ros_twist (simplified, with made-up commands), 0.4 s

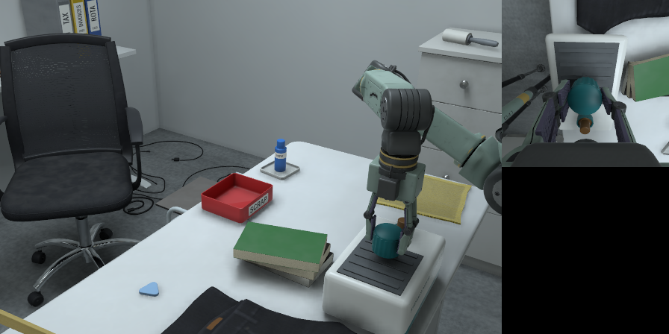R 394 297 158, 0 -1 -100, 100 3 0, 52. Base. Camera 158 1101 694, 50 -74 -45, -83 -56 1

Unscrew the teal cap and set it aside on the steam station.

twist: {linear: {x: 0.000, y: 0.052, z: -0.063}, angular: {x: 0.00, y: 0.00, z: 0.00}}
gripper: {position: 0.042}
cmd_vel: {linear: {x: 0.000, y: 0.000}, angular: {z: 0.000}}
